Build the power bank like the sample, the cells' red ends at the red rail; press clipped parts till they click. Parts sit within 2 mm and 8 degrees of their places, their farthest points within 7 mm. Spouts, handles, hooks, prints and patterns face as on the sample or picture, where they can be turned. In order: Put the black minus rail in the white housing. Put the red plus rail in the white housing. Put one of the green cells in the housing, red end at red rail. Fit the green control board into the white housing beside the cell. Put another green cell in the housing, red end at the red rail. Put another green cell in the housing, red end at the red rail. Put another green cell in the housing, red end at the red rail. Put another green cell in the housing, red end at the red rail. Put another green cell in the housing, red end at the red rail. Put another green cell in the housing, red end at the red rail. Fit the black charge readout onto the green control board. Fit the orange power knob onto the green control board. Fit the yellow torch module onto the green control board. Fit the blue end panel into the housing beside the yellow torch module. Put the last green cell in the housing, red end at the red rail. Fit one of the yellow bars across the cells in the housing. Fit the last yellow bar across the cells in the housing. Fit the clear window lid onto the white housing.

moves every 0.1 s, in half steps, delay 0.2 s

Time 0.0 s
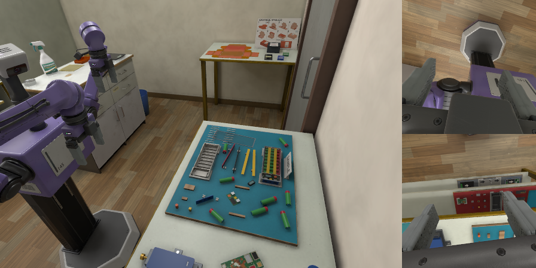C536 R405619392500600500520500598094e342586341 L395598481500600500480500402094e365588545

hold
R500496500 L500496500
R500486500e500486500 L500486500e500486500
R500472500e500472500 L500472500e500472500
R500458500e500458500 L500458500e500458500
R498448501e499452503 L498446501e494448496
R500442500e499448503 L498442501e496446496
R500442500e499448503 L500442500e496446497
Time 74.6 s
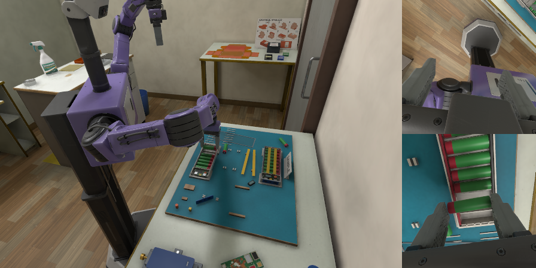C536 R505664449500600499404501528062e489582371 L455560509500600499518499402094e402550557

hold
hold
hold
R500510500500502500500
R500518502
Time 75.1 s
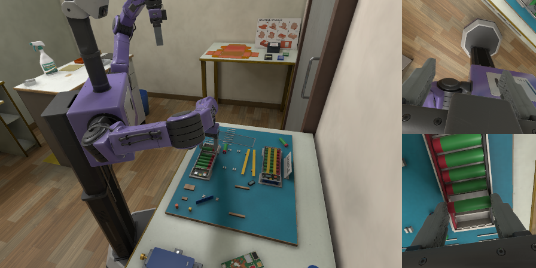C536 R504666449500600500404500529062e489584372 L455560509500600499518500402094e402550557

R500524500
R502520500
hold
R500506502
hold
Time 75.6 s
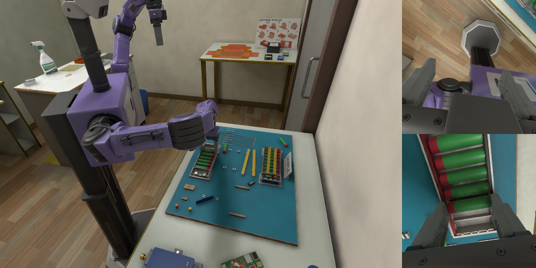C536 R505670449500600500405500530062e490586372 L455560509500600499518500402094e402550557

R498500500
hold
R500498500500500500512 L500500500500500500481
R500500500
hold
hold
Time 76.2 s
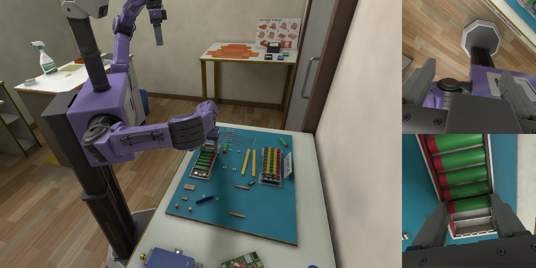C536 R505671450500600500405500530074e490586372 L455560509500600499518500402075e402550557

R500496498 L504504498
R500476496500498500500 L521530484500504500500
R503456488500492500500 L540560469500508500500
R509446459500474500500 L557584458500510500500
R517450429500454500500 L565594453500510500500
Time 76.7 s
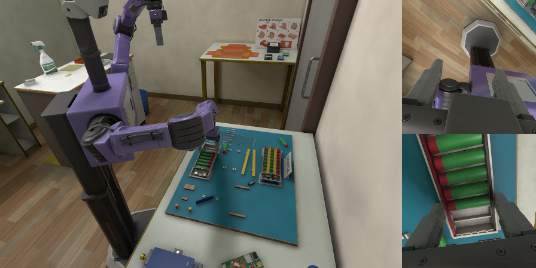C536 R504669449500600500405500530074e490586372 L456561508500600500518500402075e404551557

R519458402500436500500 L567598451500510500500e593548507
R520466390500428500500 L566598447500512500500e592550501
R520472386498426500500 L566598449500512498500e588550494
R520476386498426500500 L567598451500512498500e581548488
R520476386498424500500 L567600453498512498500e579552482
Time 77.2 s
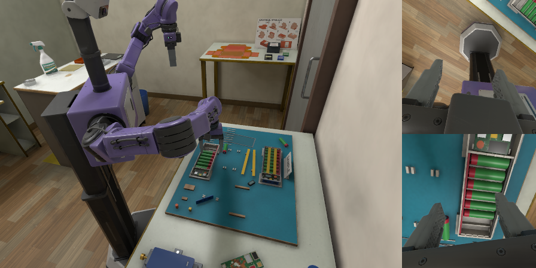C536 R508659433500600501400500493074e482580357 L470582497499600500510500400075e425561560

R520476388498424500500 L567600451498512500500e576554476
R520476392498428500500 L566600449500512500500e574554470
R519478398498434500500 L566598449500512498500e572558467
R516482413498444500500 L569598451500510498500e568562465
R513488431498456500500 L567600451500510498500e563564459
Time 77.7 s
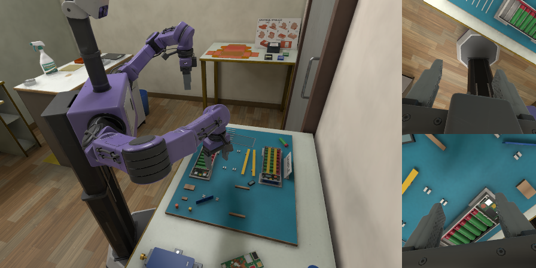C536 R513652405500600501425501434074e466581335 L487608485499600500499500400075e447575554

R507492459498472500500 L567600453500512498500e559566456
L567600453500512498500e555568452
L569600453500512498500e550566446
L569600451500512498500e546568440
L569600451500512498500e540568439
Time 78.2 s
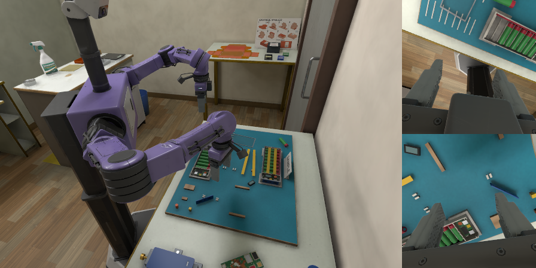C536 R515650394500600501444501417074e461582330 L502631473499600500490500400075e461590543

L567598451500510498500e535568433
Re502496504 L565596453500510498500e529566432
L561592455500510498500e523562430
L553580462500510498500e515552437
L544566471500508498500
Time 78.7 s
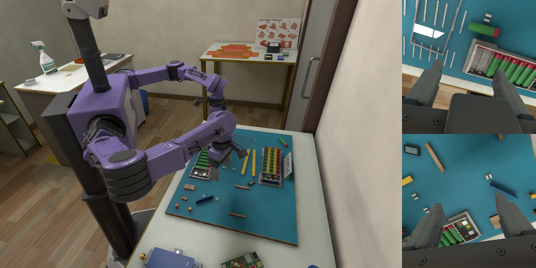C536 R515650394500600500444500417074e461582331 L518654462499600500481500402075e468605528

L527538482
R500500500
L504502500
hold
hold
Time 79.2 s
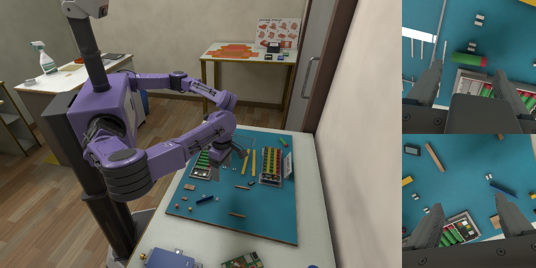C536 R515650394500600500444500417074e461582331 L525664457499600500477500403075e470610520

L500520500
L500540500
L498550500
L498542500e498522498
L498524500e500518496
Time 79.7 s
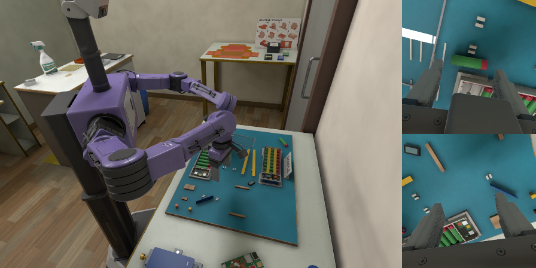C536 R515650394500600500444500417074e461582331 L525669457500600500477500403075e469613520

L500510500
hold
hold
hold
L500498500502500500477
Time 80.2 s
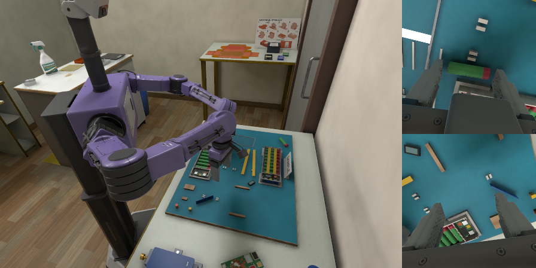C536 R515650394500600500444500417074e461582331 L525673457500600500477500403075e469615520

hold
L500500500
hold
L500488500
L498464500
L492444501498482500500
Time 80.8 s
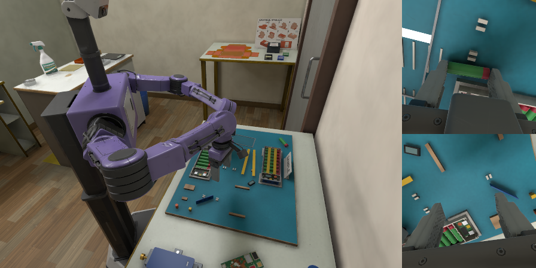C536 R515650394500600500444500417074e461582331 L525673457500600501477501403061e469614519

L480436503498454500500e501460520
L470448506500426500500e498462526
L462466507500410500500e496460530
L461484509500402500500e494464531
L460494507500400500500e492464529
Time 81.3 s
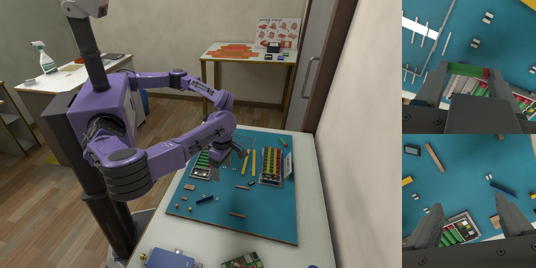C536 R515650394500600500444500417074e461581331 L522663457500600500501500400061e469608523

L460498507498400500500e492464527
L460504507500400500500e492466523
L462508507500406500500e491472521
L468512506500416500500e493474515
L476520506498438500500e494468506
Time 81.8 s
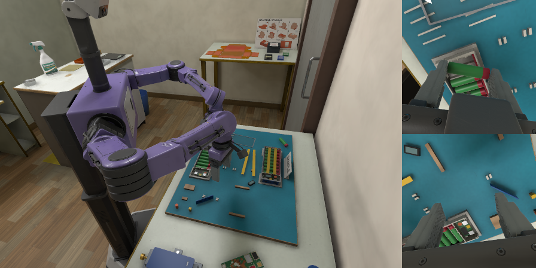C536 R515650394500600500444500417074e461582331 L512661459501600501578500437061e467598530

L484528503498462500500e496470500
L492526503e498476496
L498514500500494500500e500490496
hold
hold
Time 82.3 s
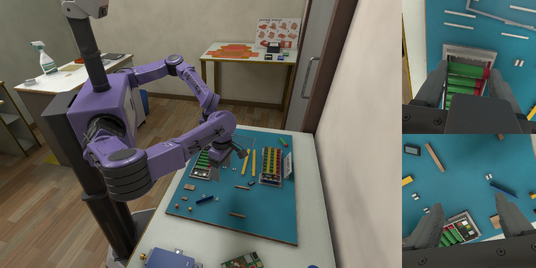C536 R515650394500600500444500417074e461582331 L508666460500600500595500470061e466592531

hold
L500510500
L498520500
L498526500
L500522500
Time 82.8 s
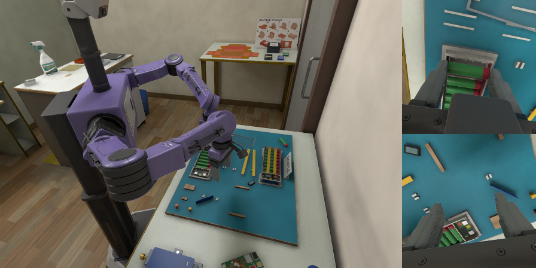C536 R515650394500600500444500417074e461582331 L508668460500600500596500470061e467593530

L500514500
hold
hold
hold
R500500500500500500467 L500500500500500502512
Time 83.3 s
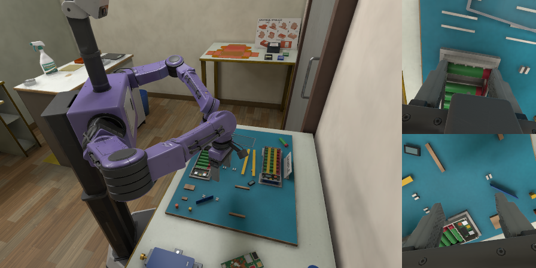C536 R515650394500600500444500417074e461582331 L508671460500600500595500470061e467594530

hold
hold
hold
R504502502500502502500 L498496500
R529512510509512509500 L498474506500506498500
R558524520519522519500 L495452520500516498500e488482527
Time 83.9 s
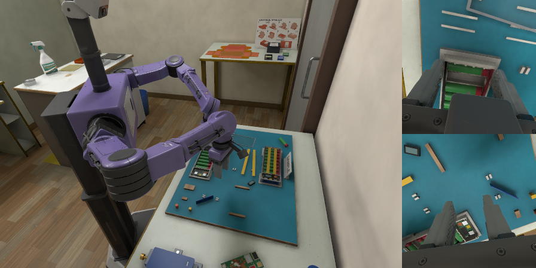C536 R515650394500600500444500417041e461582331 L508671460499600500595501470073e467594530

R582536528528530528500 L492444555500542500500e476490558
R595542531532534532500 L485452589500568502500e464500583
R597542533532536532500 L480462616500588502500e449512602
R593538533530536528500 L477470626500598502500e439514603
R578530528526530522500 L475474628502600502500e431520599
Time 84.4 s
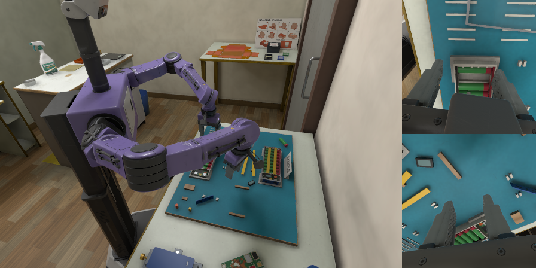C536 R528656398485598516431502428041e472584339 L506662468500600500586500449073e463592539

R562524522521524518500 L475476628502602502500e427526592
R537514513515514511500 L475476626502602502500e422528584
L475478626502600502500e419526574
L473478624502598502500e415520566
L475478618502592502500e418518556
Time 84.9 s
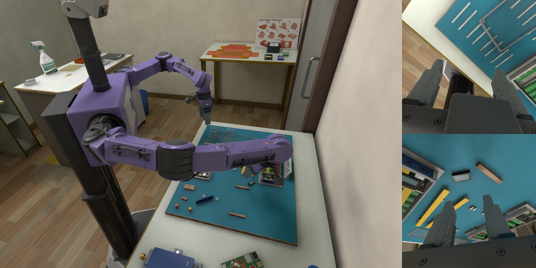C536 R545663404473588539417499445041e484593353 L501655500500600500516500401073e443598565

L479480602502580502500
L486486579502562502500
L491494547502538502500
L498498522
hold
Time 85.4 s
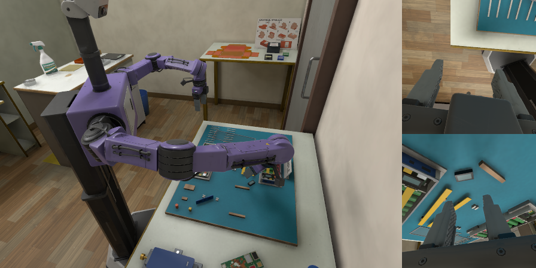C536 R545663404474588539416500445041e484593352 L496651522500600500457500410073e430601573

L500500500500500500500
hold
hold
R502526500
R502552498
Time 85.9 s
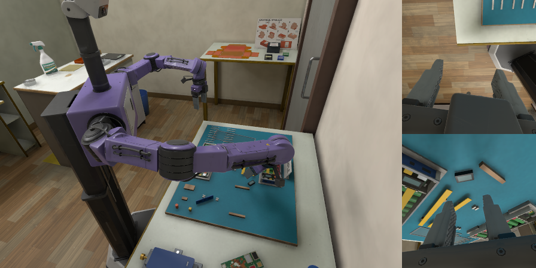C536 R545663404474588539416500445041e484593352 L496650525500600500450500413073e428601574

R502564498
R502552500
R500530500
hold
hold
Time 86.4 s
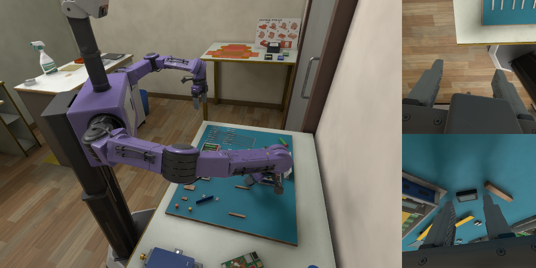C536 R546674404474588539416500445041e486598354 L496650525500600500451500413073e428601574

hold
hold
R500500500500502500478
R500500500
hold
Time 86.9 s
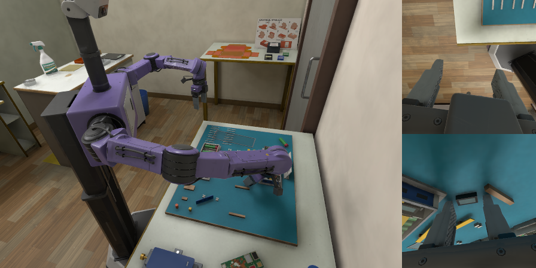C536 R546674404474588539416500445028e485598354 L496650525500600500451500413073e428601574

hold
R500496500
R500476500500498500500
R494450502500492500500
R469436508500466500500
R439438515498436500500
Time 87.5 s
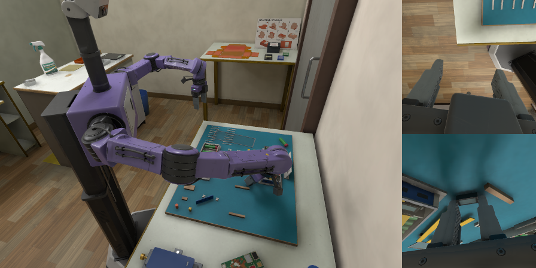C536 R545672404474588540416500445028e485597353 L496650525500600500451500413073e428601574

R417458520498412500500
R409478523498400502500
R407494521500394502500
R409500519500394502500
R411500519500394502500
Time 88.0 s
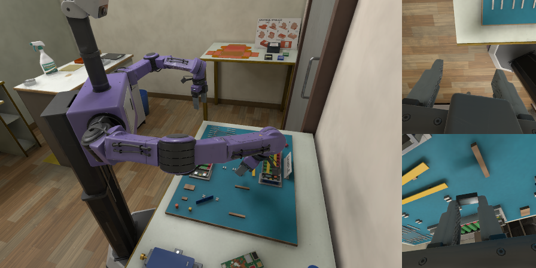C536 R530661408458589519460500408028e485588356 L496650525500600500451500413073e428601574

R413500518498394502500
R413500520498394502500
R417502520498396500500
R419502522500396500500
R423504522500398502500
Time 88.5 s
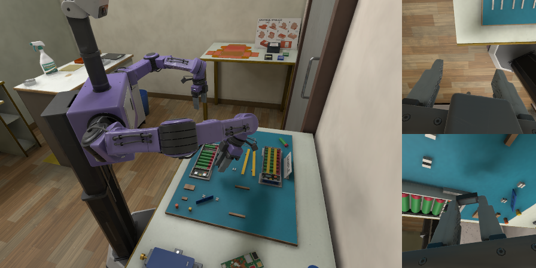C536 R510662412458588479543499410028e485579363 L496650525500600500451500413073e428601574

R431510521500406502500
R441516518500420502500
R461524515500448500500
R478530508500472500500
R492524503
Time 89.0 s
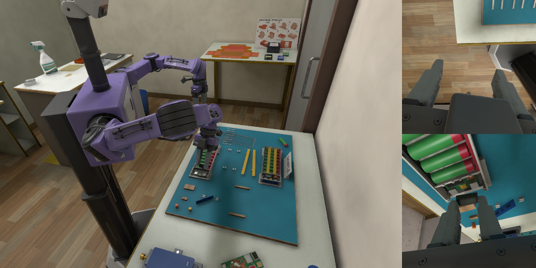C536 R495663416481588457591499458028e485574370 L496650525500600500451500413073e428601574

hold
hold
hold
hold
R502500502
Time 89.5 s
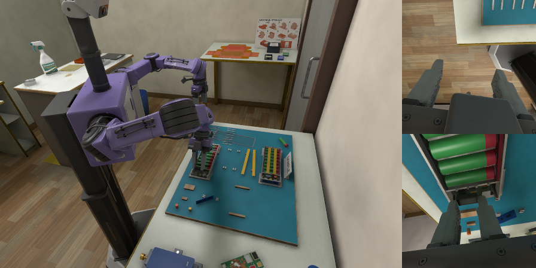C536 R492668417486588455595499470028e486575372 L496650525500600500451500413073e428601574

hold
R502504502502500502500
R500510502
R500512500
R500514500
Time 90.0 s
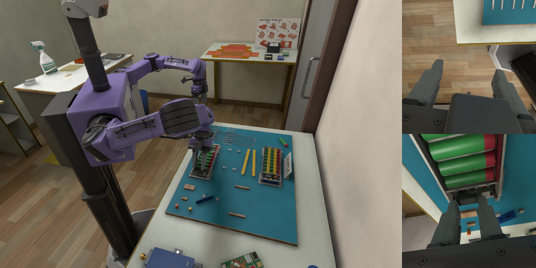C536 R493668418486588455595500470028e486575372 L496650525500600500451500413073e428601574

R500512500
R500512500
R500508500
hold
hold
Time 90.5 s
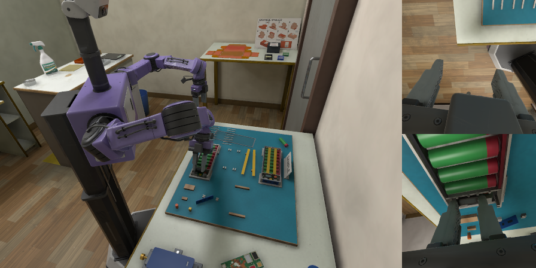C536 R493671418485588455595501470028e487577373 L496650525500600500451500413073e428601574

hold
hold
R500506500
R500512500
R500518500
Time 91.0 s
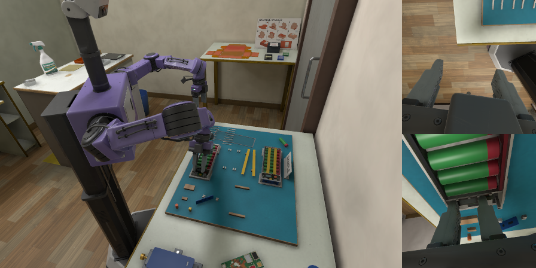C536 R493671418485588455595500470028e487577373 L496650525500600500451500413073e428601574

R500524500
R500530500
R500532500
hold
R500530500
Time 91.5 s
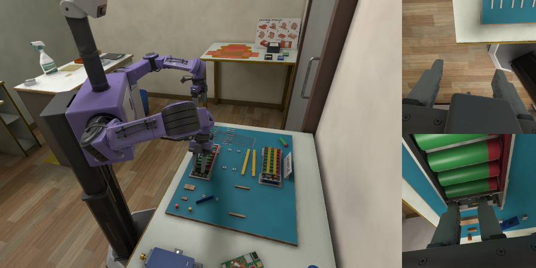C536 R492672418486588455595500469028e488578374 L495650524500600500450500413073e428601574

R500516500
R500502500
R500500500
R500500500
hold
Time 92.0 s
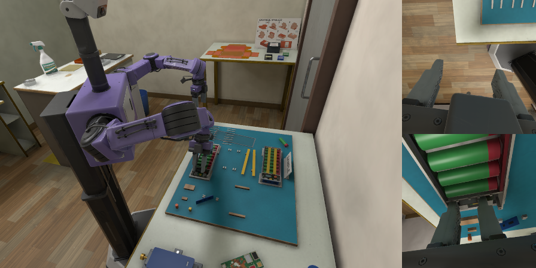C536 R492672418486588455595500470028e487578373 L496651525500600500451500413073e428601574

hold
hold
R500500500500500500510
R500500500500500500504
R500496500
